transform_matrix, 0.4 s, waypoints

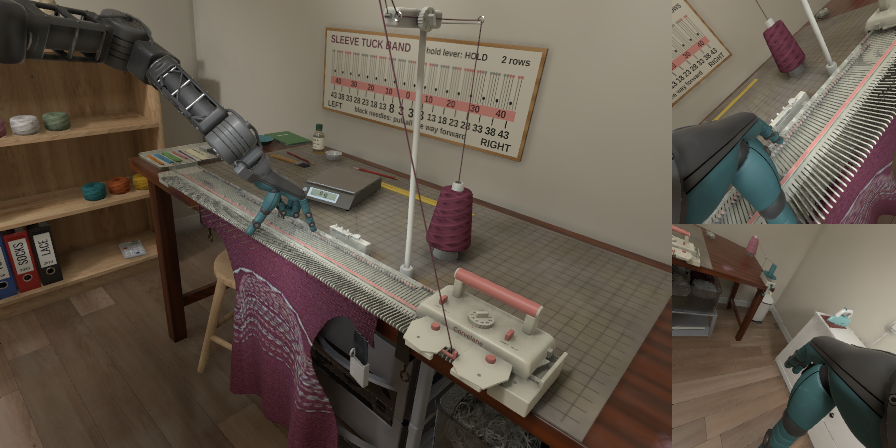R 369 -543 1006, 0 0 -100, 100 0 0, 96, tips 15 -12 123, 21 106 124, 4 106 125, -13 107 122. L 505 425 801, 0 0 -100, -89 -46 0, 89, tips 13 31 114, 21 -106 124, 5 -40 64, -10 -38 59. Base. Camera 642 -410 1224, -3 90 -43, 100 6 6
right matrix: 0.000 1.000 0.000 0.369 1.000 0.000 0.000 -0.543 0.000 0.000 -1.000 1.006; gripper: 0.096; thumb: 0.015 -0.012 0.123; index: 0.021 0.106 0.124; middle: 0.004 0.106 0.125; ring: -0.013 0.107 0.122
left matrix: 0.457 -0.890 0.001 0.505 -0.890 -0.457 -0.003 0.425 0.004 0.000 -1.000 0.801; gripper: 0.089; thumb: 0.013 0.031 0.114; index: 0.021 -0.106 0.124; middle: 0.005 -0.040 0.064; ring: -0.010 -0.038 0.059
base: 0.000 0.000 0.000

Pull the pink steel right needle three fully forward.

left matrix: 0.457 -0.890 0.004 0.485 -0.890 -0.457 -0.003 0.401 0.004 -0.002 -1.000 0.797; gripper: 0.088; middle: 0.005 -0.039 0.065
